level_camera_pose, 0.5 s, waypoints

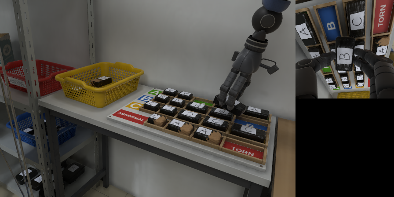R 298 293 716, -14 98 12, -67 -1 -74, 48, tips 0 -36 177, 15 34 178, -15 34 178. Base. Camera 398, 2 39 92, 100 -5 0
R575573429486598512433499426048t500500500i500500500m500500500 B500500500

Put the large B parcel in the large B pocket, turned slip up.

R595579428500600499451499413033t500509498i500494499m500493498
